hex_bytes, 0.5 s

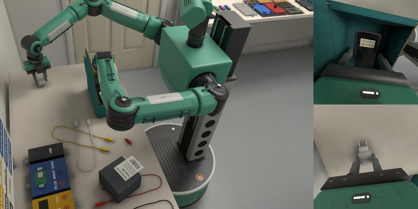R -473 950 1062, 2 100 1, 83 -2 56, 35. L -145 946 997, 1 100 0, 93 -1 36, 78. Base. Camera 979, 8 70 71, 99 -12 0

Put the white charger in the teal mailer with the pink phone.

7A3C044AE80B8058BDC6466F8713E37FD9D87F349D800800800
